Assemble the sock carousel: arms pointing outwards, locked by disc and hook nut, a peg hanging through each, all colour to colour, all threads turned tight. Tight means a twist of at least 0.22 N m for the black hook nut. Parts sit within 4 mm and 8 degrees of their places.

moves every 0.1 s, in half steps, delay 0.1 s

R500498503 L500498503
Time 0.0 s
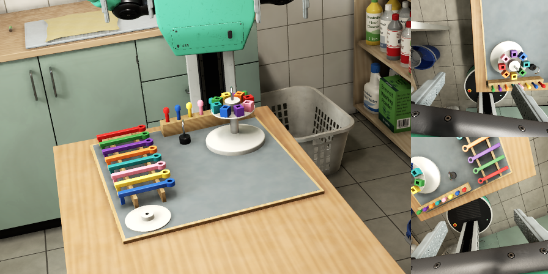C528 R434638705500600501400500496110e353596748 L536639679500600501400500497110e604598742

B500498505
B500491516
B500482533
B499474548
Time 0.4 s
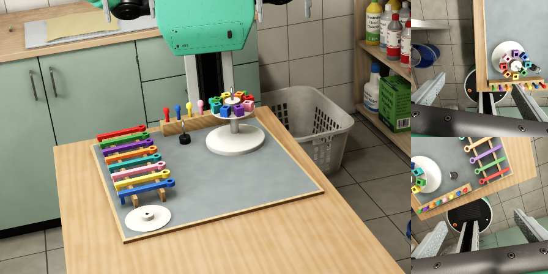C528 R436638703499600501400499493110e353596745 L539639681500600501400500494110e604598744

B500468560
B500464567
B501462571
B500463571
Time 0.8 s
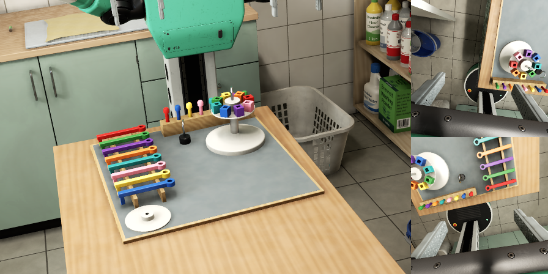C528 R443638696499600501403500476110e354596724 L548639693500600501403500476110e602598764

B500465566
B500470557
R501498504 B500477544
B500485529
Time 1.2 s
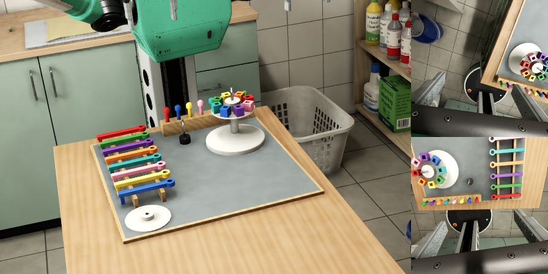C528 R452638690499600501409500458110e360596700 L556639705500600501409500459110e596598787

B500493513
hold
hold
hold
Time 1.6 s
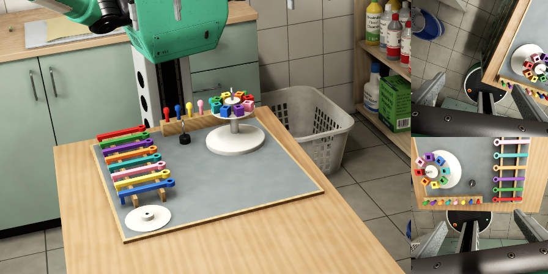C528 R454638688499600501411500455110e363596694 L558639708500600501411500455110e594598793

hold
hold
R491512502500526500492 L504498505
R483524504500556500479 L512498508
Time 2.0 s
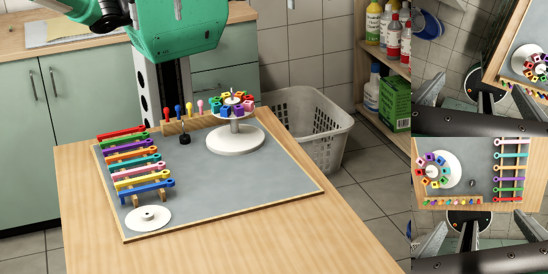C528 R454638689499600501410500457110e363596694 L558639708500600501411500455110e594598793

R474538506500584500500e473502514 L521498514
R470546504500602497487e467500519 L528498519
R465550505500614497500e465504520 L540498524
R465550505500616500486e468504518 L548498528
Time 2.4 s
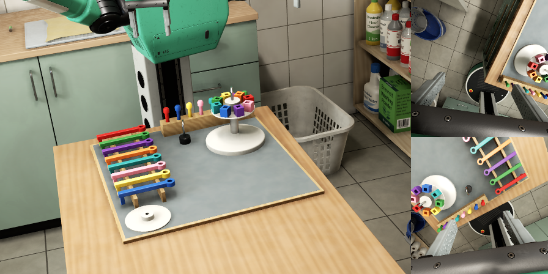C528 R449647689500600501402500519076e357597697 L563639711500600501411500455110e596599796

R467552504500614500500e470506517 L555500530
R467552504500614500487e469516509 L559500532
R465552505502614499500e469534499 L561500531
R465550505499614498490e469540497 L559498532
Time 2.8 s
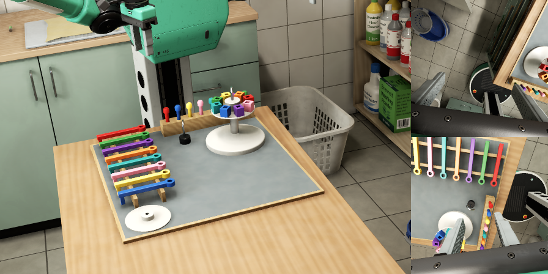C528 R442659690500600501449500586049e350599700 L575639717499600501410500455110e600602804

R464552503500616500500e469550494 L555498530
R464552503500616500494e470546498 L551498528
R467550504500614500500e471550495 L543498525
R467550504499614498500 L535498521
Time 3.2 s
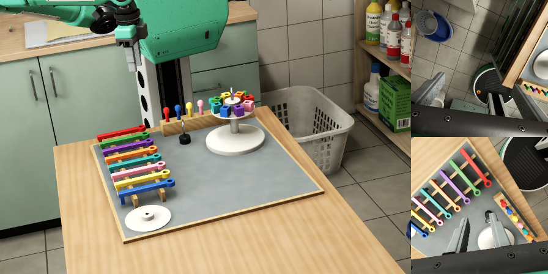C528 R434670690500600500530500596033e343609700 L586639722499600501410500455110e603605811

R464552503502616499500e468552502 L525498516
R464552503502614499500e471550505 L515498509
R465552505500616500500e474556503 L507498505
R465552505500616500500
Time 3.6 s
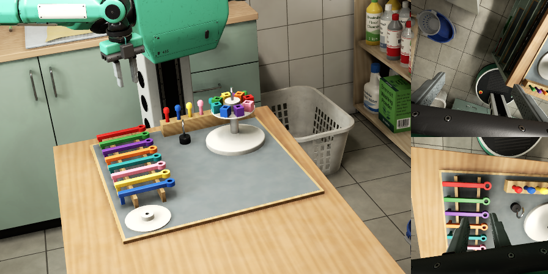C528 R427681691501600500591500542033e336619701 L591639725500600501410500455110e604607814

R465552505500616500500
R465552505500616500500e470552514
R465552505500614500500e470550517
R464552503502614499500e472542523
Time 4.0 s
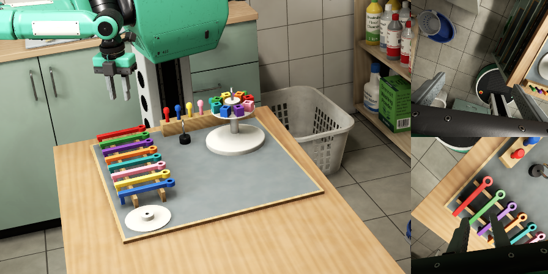C528 R420692691500600500592500460033e329631704 L592639725500600501411500455110e605607814

R470546504500604497500e475538523
R473540504500590500500e481532518
R480528503500566500500e487522513
R487518503500542500500
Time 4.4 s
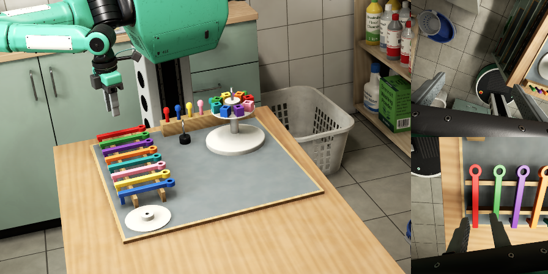C528 R414702692500600500543500410033e324639709 L591639725500600501411500455110e605607814

R494508502500522500500
hold
hold
hold
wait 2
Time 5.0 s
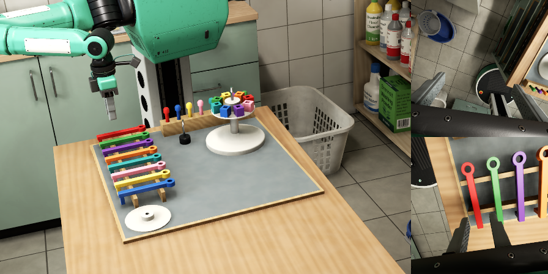C528 R413704692500600500530500405033e322641710 L591639725500600501410500455110e605607814

R500496503 L499496506
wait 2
R500498503
hold
R500502503500500500497
R499518506
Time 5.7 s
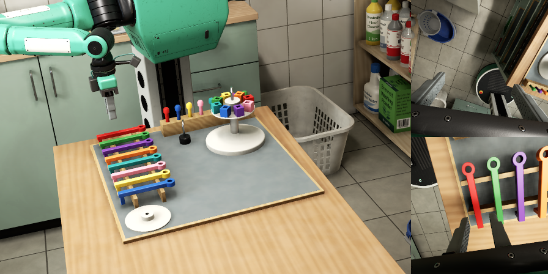C528 R413703692500600500530500405033e322641710 L591639725500600501411500455110e605607814

R499538508500498500500
R499552508
R499554506
R499548506
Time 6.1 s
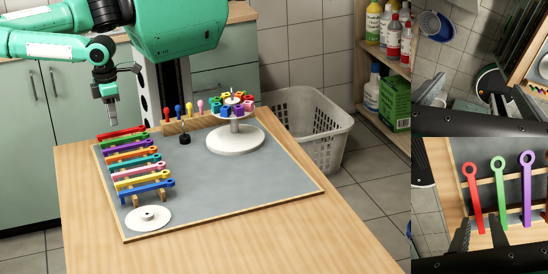C528 R413710693500600500531500405030e323643709 L591639725500600501411500455110e605607814

R499540506
R500528503
R500518503498498501494e504510492 L498498504
R501508502
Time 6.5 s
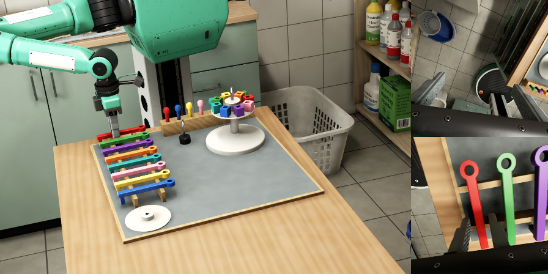C528 R413719694500600500531500405030e324644708 L591639725500600501410500455110e605607814

R500502503500500500500
R500498500
R498498501499500498476
hold
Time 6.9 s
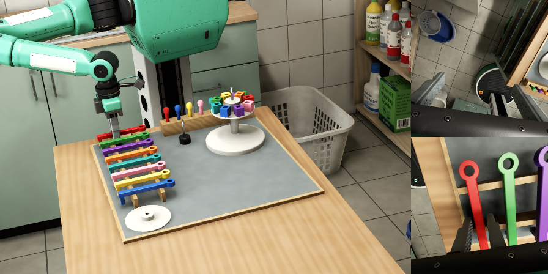C528 R413721694500600500532500405024e324645708 L591639725500600501410500455110e605607815

R500498503500500500500
hold
R500494500
R501470502
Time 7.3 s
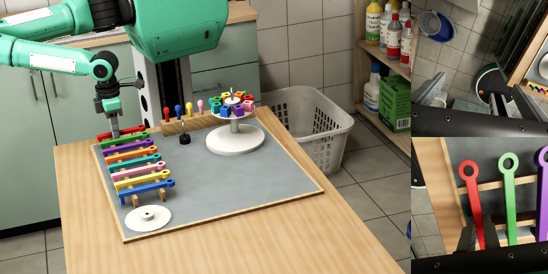C528 R413721694500600500532500405013e324645708 L591639725500600501411500455110e605607815

R507440502
R528422503
R554416503
R585426504e579438423
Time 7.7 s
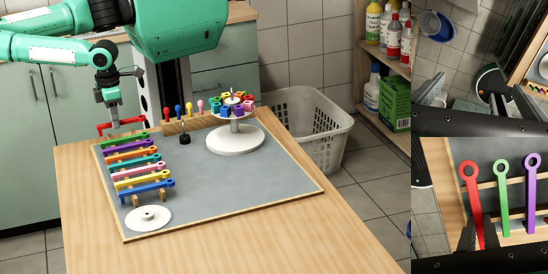C528 R415710694500600500532500405013e325643707 L591638725500600501411500455110e605607815

R608438503e603428412
R621448503e622432412
R623454503e626440424
R622456505500498497500e626444440
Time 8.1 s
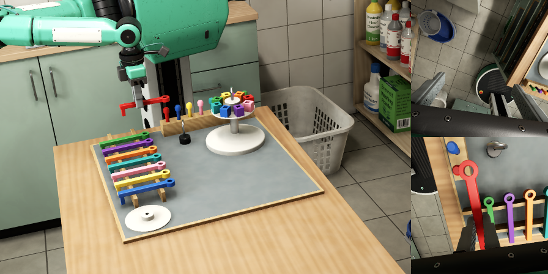C528 R436697693499600500532500405013e345629690 L591639725500600501411500455110e605607814

R619456504e630426460
R621458503e634402482
R622456502e634404495
R621456503e627434498
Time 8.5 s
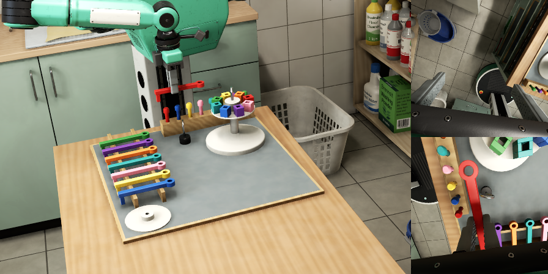C528 R462688694499600500532500405013e373613681 L591639725500600501410500455110e605607815

R619456502e620460499
R617458501500498497500e614478501
R619460502
R621466503
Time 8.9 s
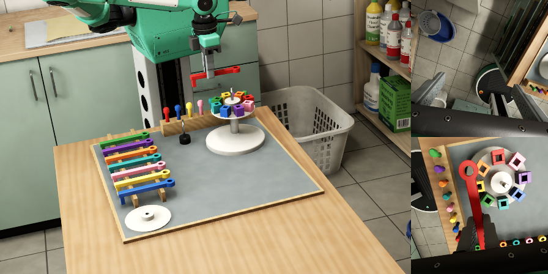C528 R488679694499600500533500405013e399602681 L592639725500600501411500455110e605607815

R618476503
R602494503
R582514500
R556542499499498498500
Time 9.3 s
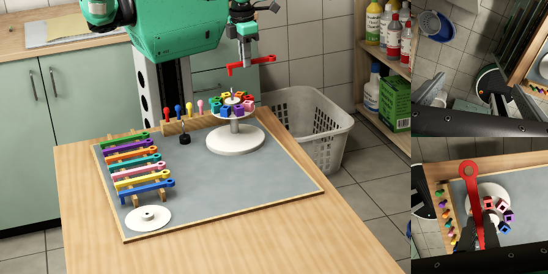C528 R513675694499600500533500406013e422601683 L592639726500600501411500455110e605607815

R533562499
R514558499
R504542499
R497520500
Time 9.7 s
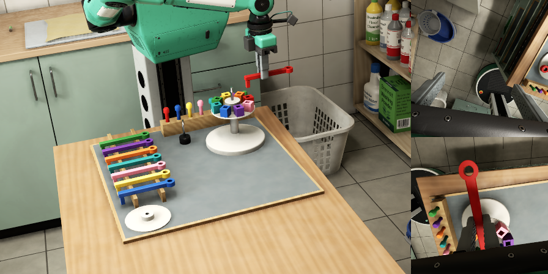C528 R522685694500600500534500406013e432607683 L592639725500600501410500455110e605607815

hold
hold
hold
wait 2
R496498501
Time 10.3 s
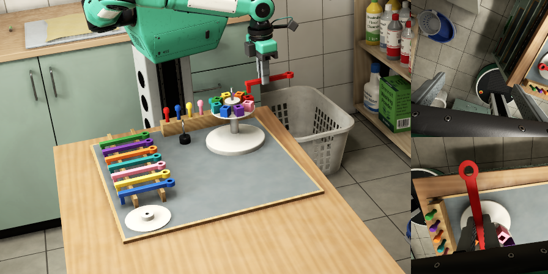C528 R522688694500600500534500406013e433609683 L592639726500600501411500455110e605607815

hold
R496498501
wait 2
R497498500
R495500497
R492504493502502499500
R494504492502502496500
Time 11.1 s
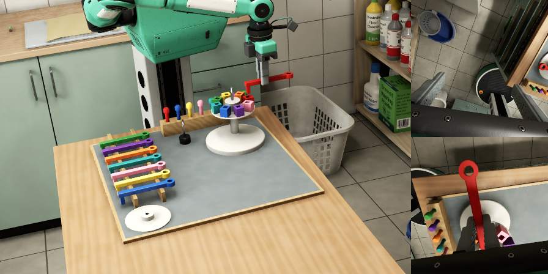C528 R522688693500600500534500406013e432609683 L592639726500600501410500455110e605607815

R495504494
R496504498
R497506503
R497508503
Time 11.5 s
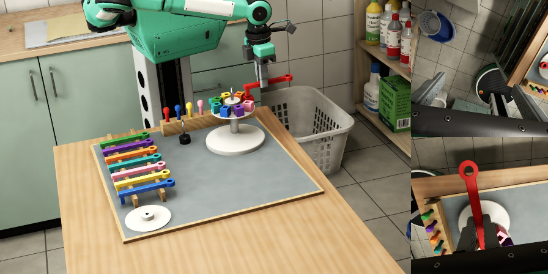C528 R521690692502600500533500406013e431610682 L592639725500600501410500455110e605607815

R497510503
R497510500
R497510500
R496510501
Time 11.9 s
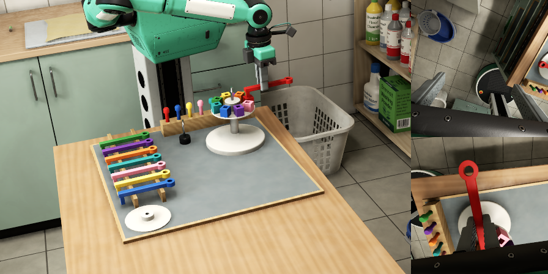C528 R521692692502600501533500406013e431611681 L592639726500600501411500455110e605607815

R496510501
R498510501
R498510501
R497510500
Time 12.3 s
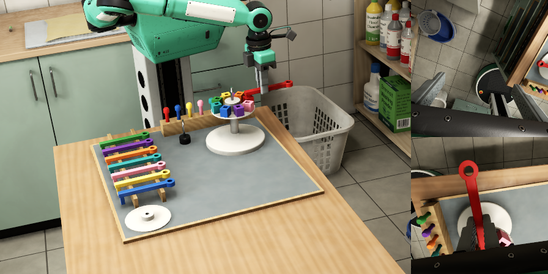C528 R521695692502600501533500406013e432612681 L592639726500600501411500455110e605607815

R496506501
hold
hold
R498500501500500500514
hold
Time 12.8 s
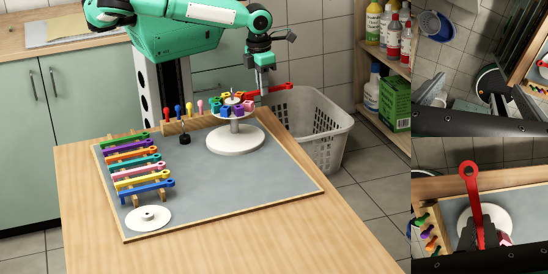C528 R521696692502600500533500406013e432613681 L592639726500600501411500455110e605607815

hold
hold
R496492501
R491468502500498500500
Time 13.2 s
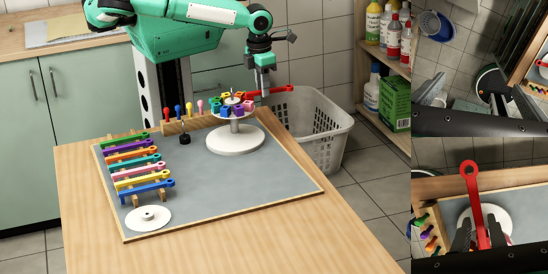C528 R521696692501600500533500406027e432613681 L592639725500600501410500455110e605607815

R483446501500494500509
R458444498500486500500
R429456498500476500512
R398464497498464501500
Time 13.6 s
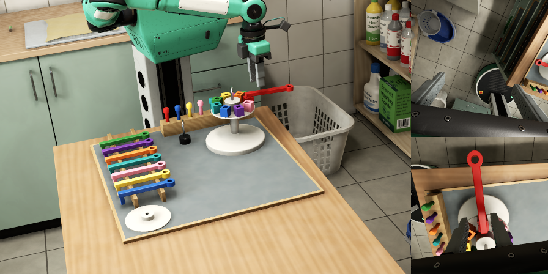C528 R515687692501600501540500408046e427609681 L592639726500600501410500455110e605607815

R378472495498458501506
R377478494498456501500
R384486496500458503500e392504497
R395506497500462503500e402514499
